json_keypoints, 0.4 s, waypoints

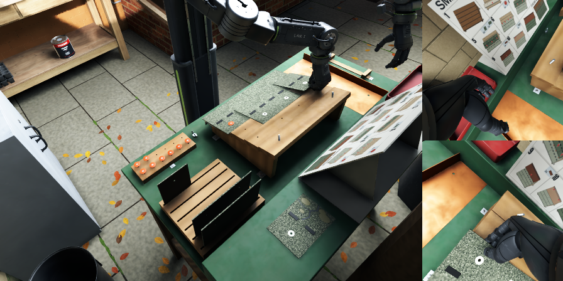R 475 112 940, -50 3 -87, 87 -4 -50, 4, tips 13 29 104, 21 46 107, 5 46 106, -9 36 47, -19 35 43. L 616 281 1036, -34 0 -94, -88 34 32, 60, tips 12 -3 105, 18 -75 105, 3 -76 105, -10 -76 102, -23 -76 91. Base. Camera 892 -677 1625, -53 38 -76, 65 75 -8
{"right": {"points": [534.8, 108.2, 1044.4, 464.8, 112.8, 946.2, 485.8, 111.8, 934.2], "thumb": [12.7, 29.2, 104.3], "index": [21.3, 46.2, 106.7], "middle": [5.4, 46.0, 105.7], "ring": [-8.7, 36.5, 47.1], "little": [-18.7, 35.4, 42.8]}, "left": {"points": [657.1, 280.4, 1148.9, 580.8, 294.4, 1049.0, 651.6, 266.9, 1023.2], "thumb": [12.4, -2.8, 104.8], "index": [17.7, -75.3, 105.3], "middle": [3.5, -75.7, 105.1], "ring": [-10.4, -76.4, 102.1], "little": [-22.8, -76.5, 91.2]}, "base": [0.0, 0.0, 0.000]}

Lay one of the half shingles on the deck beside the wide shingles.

{"right": {"points": [534.5, 108.3, 1044.8, 462.2, 113.1, 948.0, 488.7, 111.9, 932.9], "thumb": [12.6, 26.8, 104.4], "index": [21.2, 52.1, 105.6], "middle": [5.5, 48.5, 105.4], "ring": [-8.4, 36.4, 47.1], "little": [-18.7, 35.8, 43.1]}, "left": {"points": [657.0, 280.2, 1149.0, 580.8, 294.4, 1049.1, 651.4, 267.0, 1023.3], "thumb": [12.6, -3.5, 104.7], "index": [17.7, -75.5, 105.3], "middle": [3.5, -75.8, 105.2], "ring": [-10.4, -76.2, 102.1], "little": [-23.1, -77.9, 91.3]}, "base": [0.0, -0.1, 0.000]}
